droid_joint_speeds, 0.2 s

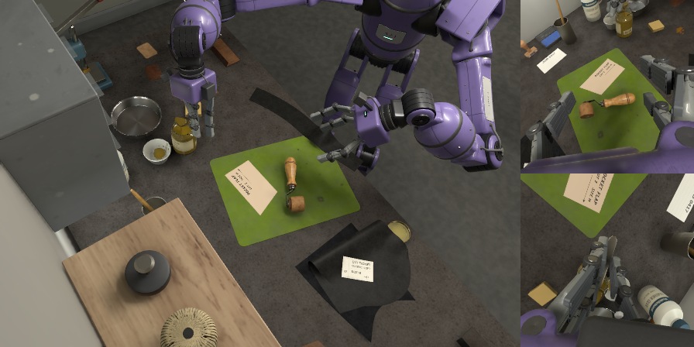R joints 68 75 -13 86 84 -96 -54, 654 -379 151, 26 21 -94, 94 -29 19, 11. L joints 77 43 -20 115 -106 78 0, 586 -63 208, 29 -74 -61, -93 -37 0, 100. Torso joints 422. Camera 1301 -9 1148, -50 -14 -85, -39 92 8

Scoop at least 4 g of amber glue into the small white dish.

[0.36, -0.08, -0.46, 0.14, -0.46, -0.29, 0.16, 1.00, 0.00, 0.00, 0.00, 0.00, 0.00, 0.00, 0.00, 0.22, 0.000]
